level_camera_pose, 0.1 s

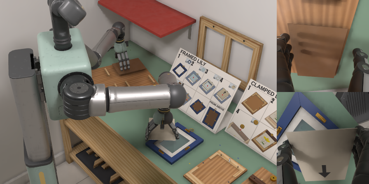R 103 1359 1435, -4 100 -9, -100 -4 3, 126, tips 0 -75 145, 23 70 146, 0 70 147, -23 69 147. L -117 1386 2126, 2 100 -1, -39 2 92, 126, tips 0 74 145, 23 -73 147, 0 -74 147, -23 -73 147. Base. Camera 1443, 0 61 80, 100 1 0
R526840609496600491400496503126t500500500i500500500m500500500r500500500 L471846782502600499461502592126t500500500i500500500m500500500r500500500 B500500500

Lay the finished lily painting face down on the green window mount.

R525840606494599491402495519113t500509504i500493502m500494502r500494502 L471846781m500501500r500501500
